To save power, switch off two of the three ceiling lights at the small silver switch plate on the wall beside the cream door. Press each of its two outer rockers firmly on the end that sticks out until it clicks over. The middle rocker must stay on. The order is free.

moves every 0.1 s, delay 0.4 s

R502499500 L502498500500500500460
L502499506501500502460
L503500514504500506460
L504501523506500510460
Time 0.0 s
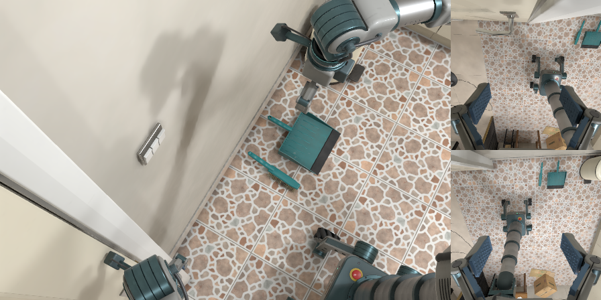C572 R541721353500600500551500586096e617686374 L469752261500600500552500585096e514709194

L504501530508500514460
L504500534509500515460
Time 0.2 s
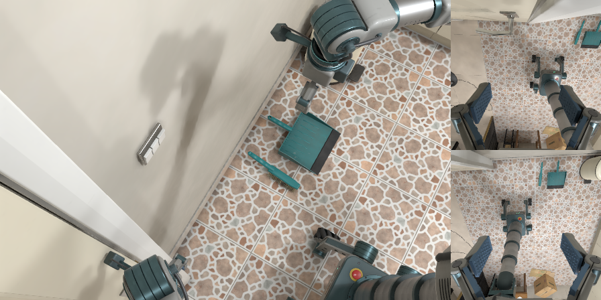C572 R541721353500600500551500586096e616686374 L469752261499600500552500586089e514709194

L505500534509500515471
L505501534509500515500
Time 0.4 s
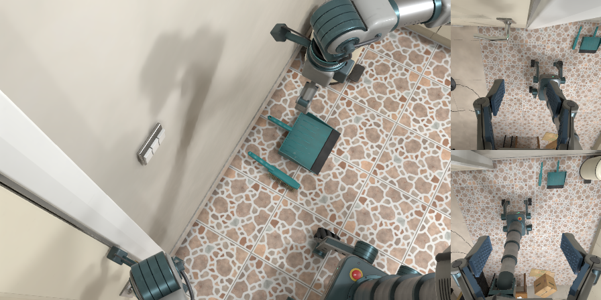C572 R541721353500600500551500586096e616686374 L469753264496600503552500585062e514709194

L504501535509500515500
L504501535510500516500
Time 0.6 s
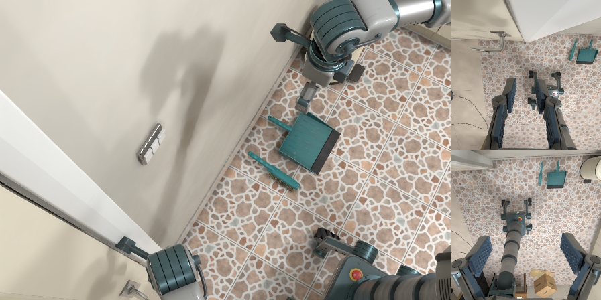C572 R541721353500600500551500586096e616686374 L469754272483598510552500585020e513710194

L504501534510500516500
L504501534509500515500
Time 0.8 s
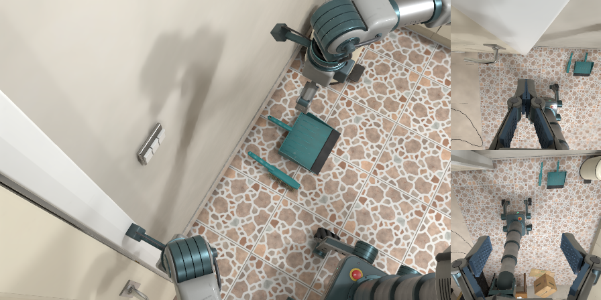C572 R541721353500600500551500586096e616686374 L470754279472595516552501586000e513710195

L504501534509500515500e497503520
L504501534509500516500
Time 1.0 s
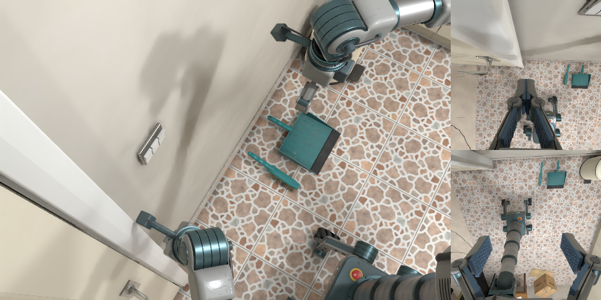C572 R541721353500600500551500586096e616686374 L471755287462590522552501586000e513710197

L504500534510500516500
L505501534510500516500
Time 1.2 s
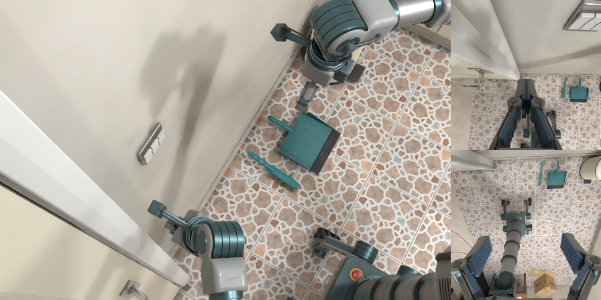C572 R541721353500600500551500586096e616686374 L471755294452583528551500586000e512711199

L504501533509500515500
L504500529508500513500
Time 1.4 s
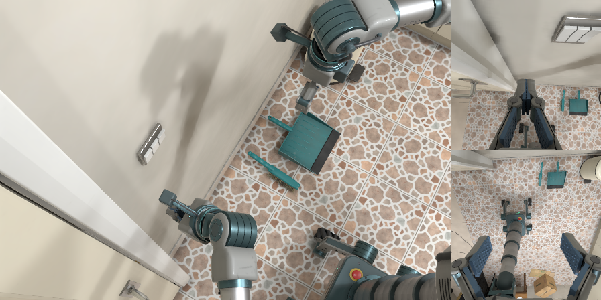C572 R541721353500600500551500586096e616686374 L472756302443575534551501586000e512712203

L504499522506500511500
L503499512504500507500
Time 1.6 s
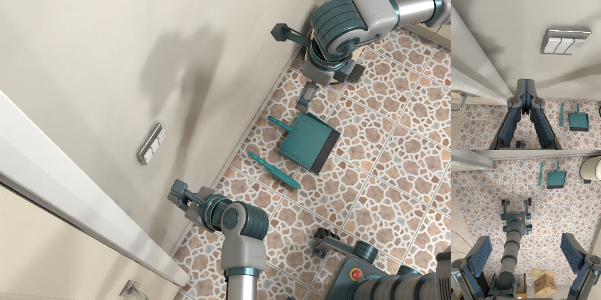C572 R541721353500600500551500586096e616686374 L472756309435565539551500586000e511713207

R502498499 L502499504
hold
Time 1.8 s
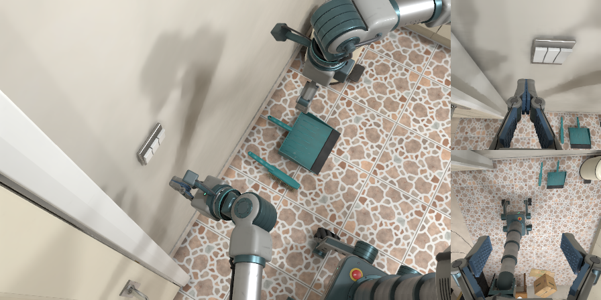C572 R541721353500600500551500586096e616686374 L473757317428555542551500586000e511716212

hold
hold
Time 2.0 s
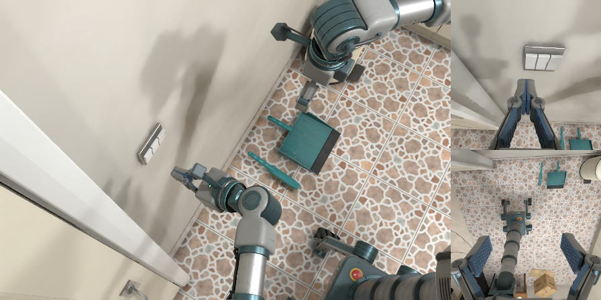C572 R541721353500600500551500586096e616686374 L474757321425549545551500586000e511718217

hold
hold
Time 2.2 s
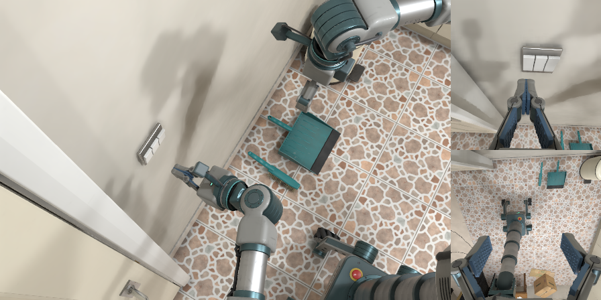C572 R541721353500600500551500586096e616686374 L474757322424547545551500586000e511718218

L501498498
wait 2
L499500500
L489509507
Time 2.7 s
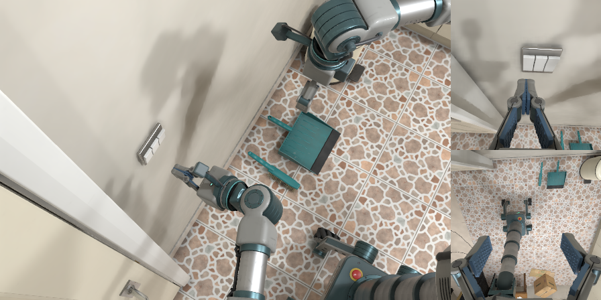C572 R541721353500600500551500586096e617686374 L474757322424547545551500586000e511718218

L477519514
L472519518
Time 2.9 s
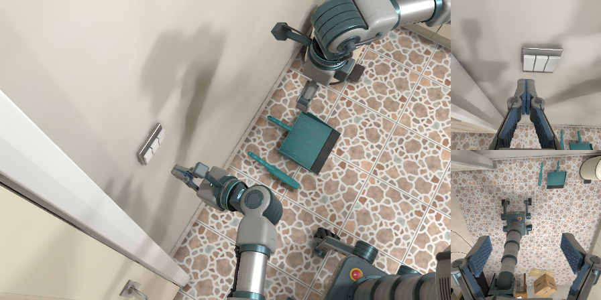C572 R541721353500600500551500586096e617686374 L474757321424547545551500586000e511718217

L472513517
L478506512
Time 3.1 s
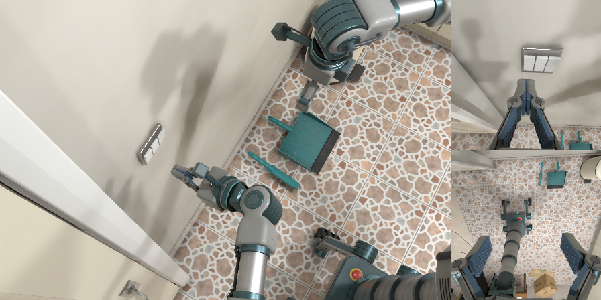C572 R541721353500600500551500586096e617686374 L473757321424547545551500586000e511718217

L486500508
L492497505
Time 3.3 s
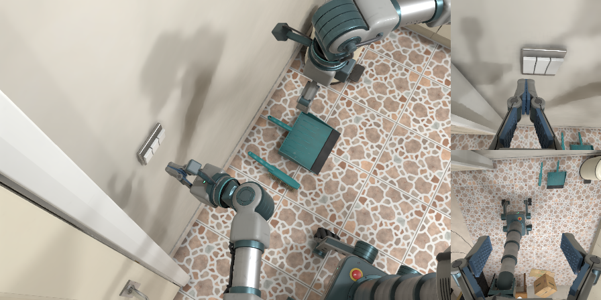C572 R541721353500600500551500586096e617686374 L468761325424548545551500586000e511721221

L495497502
hold
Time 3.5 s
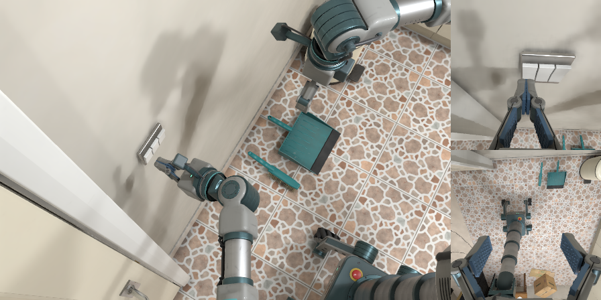C572 R541721353500600500551500586096e617686374 L462765329424548545551500586000e511724226

L499498500
L506498497
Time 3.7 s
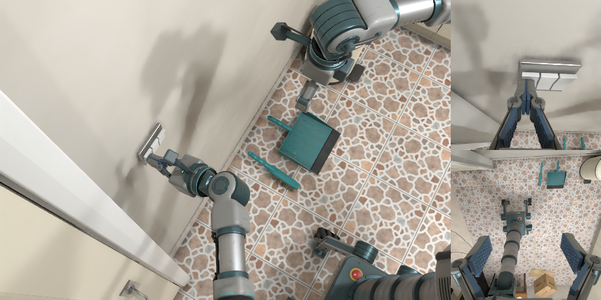C572 R541721353500600500551500586096e617686374 L458765331424548545551500586000e512724228

L515498496
L524498505
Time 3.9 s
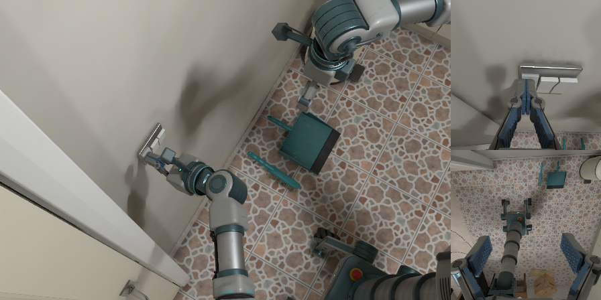C572 R541721353500600500551500586096e617686374 L457765331424548545551500586000e512725229

L527497517500500501500
L522498528
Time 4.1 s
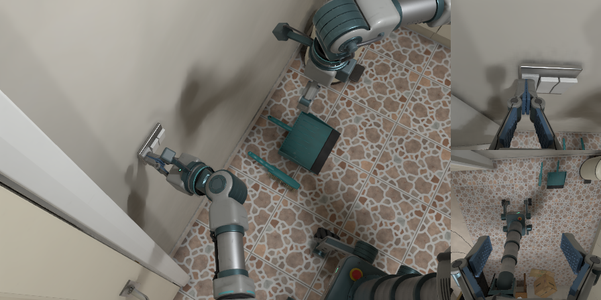C572 R541721353500600500551500586096e617686374 L457765331424548545551500586000e512725229

L513499532
L502499525
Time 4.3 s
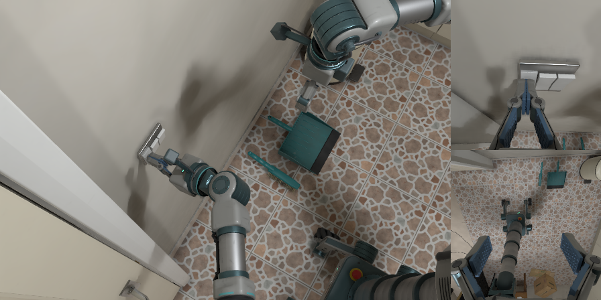C572 R541721354500600500551500586096e617686374 L459765331424548545551500586000e512724227

L493499514
L491498505
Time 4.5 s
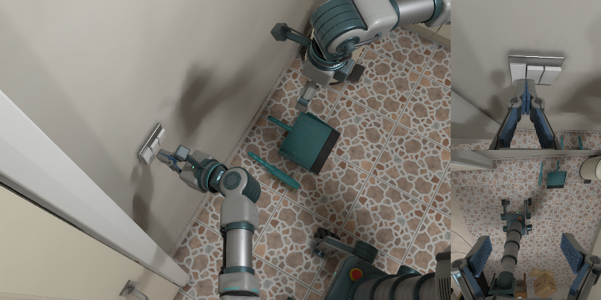C572 R541721353500600500551500586096e617686374 L466765334424547545551500586000e512724231

L493497501
hold
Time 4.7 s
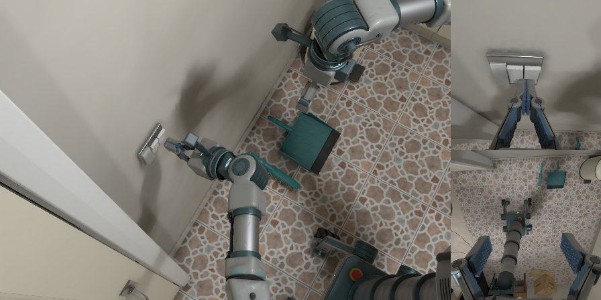C572 R541721353500600500551500586096e617686374 L468765340424547545551500586000e514725238

hold
hold
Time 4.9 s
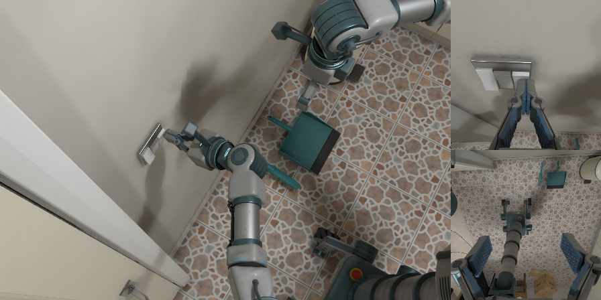C572 R541721354500600500551500586096e617686374 L467765346424547545551501586000e516725242

hold
L508498493
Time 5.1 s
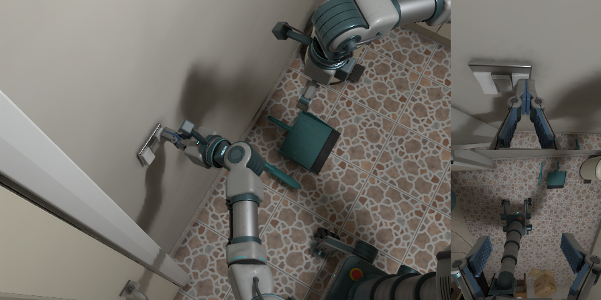C572 R541721353500600500551500586096e617686374 L466765346424547545551500586000e516726243

L521496486500500500540
L531493480500500500540
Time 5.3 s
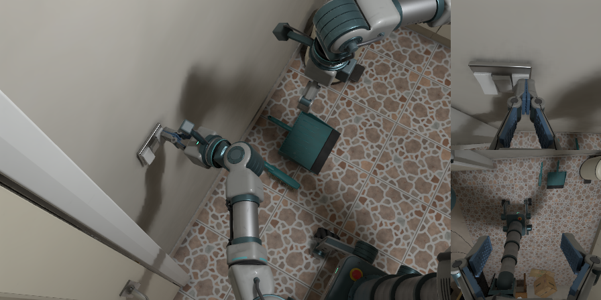C572 R542721353500600500551500586096e617686374 L466765346424547545551500586000e516726243

L536490477500500500540
L535488477500500500540
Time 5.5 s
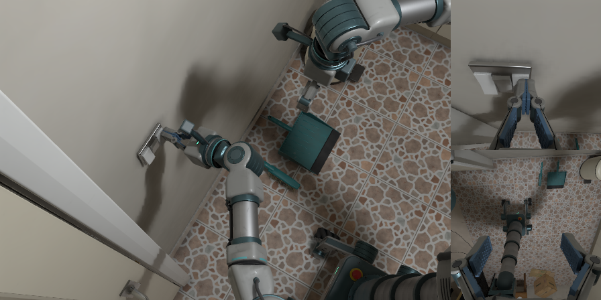C572 R541721353500600500551500586096e616686374 L466765346424547545551500586000e516726243

L530487480500499500540
L523490486500499500540
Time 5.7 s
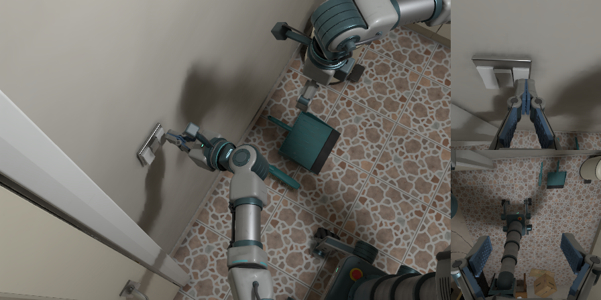C572 R541721354500600500551500586096e616686374 L470765344424547545551500586001e515725239

L515493491500500500528
L507495495
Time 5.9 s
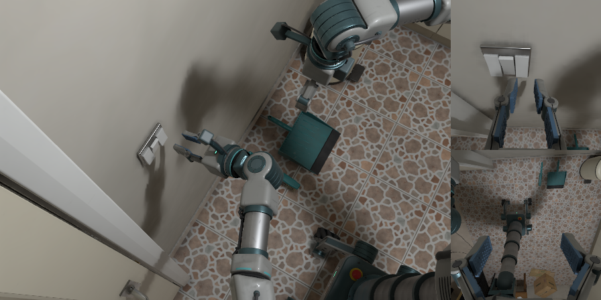C572 R541721354500600500551500586096e617686374 L476764340424547545551500586025e513723235

hold
hold
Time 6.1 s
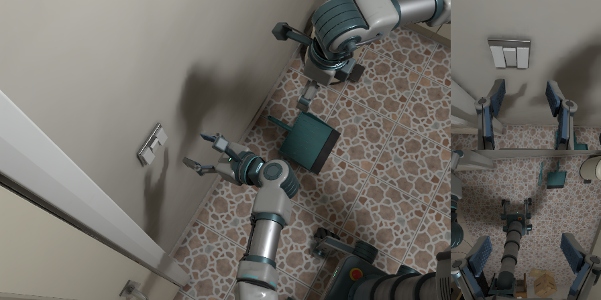C572 R541721353500600500551500586096e617686374 L484760335424547545551500586068e513721232

hold
hold
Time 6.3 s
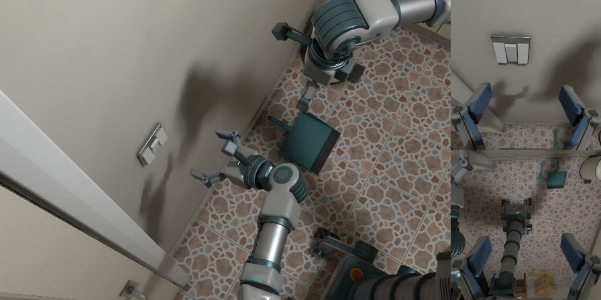C572 R541721353500600500551500586096e617686374 L488759333424546546551500586096e513720231

hold
hold
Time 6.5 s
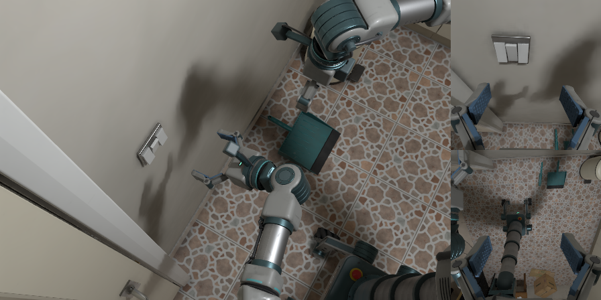C572 R541721353500600500551500586096e617686374 L488759333424547545551500586096e513720230

hold
hold
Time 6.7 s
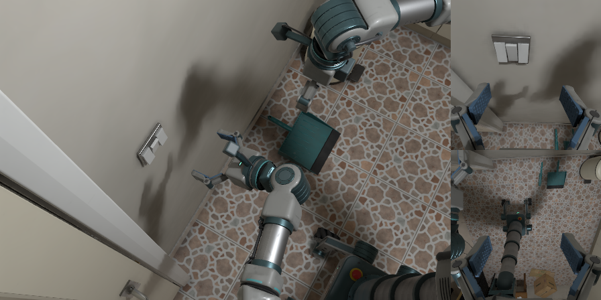C572 R541721353500600500551500586096e617686374 L488759333424547545551500586096e513720230

hold
hold
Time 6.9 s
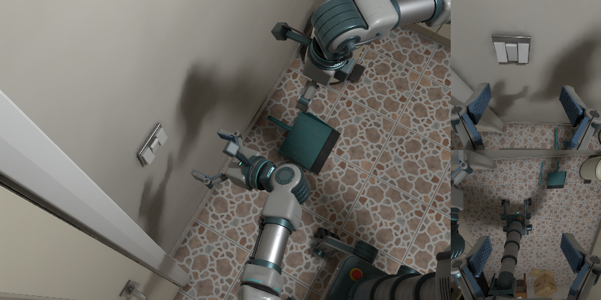C572 R541721353500600500551500586096e617686374 L488759333424547545551500586096e513720230

hold
hold
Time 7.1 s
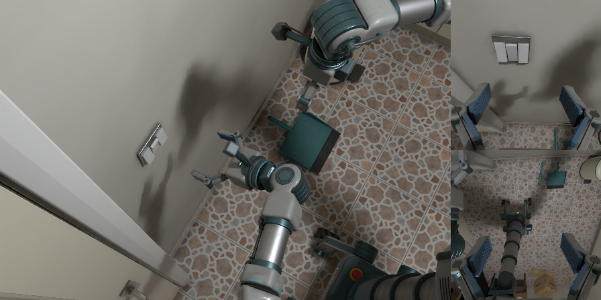C572 R541721353500600500551500586096e617686374 L488759333424547545551500586096e513720230

done
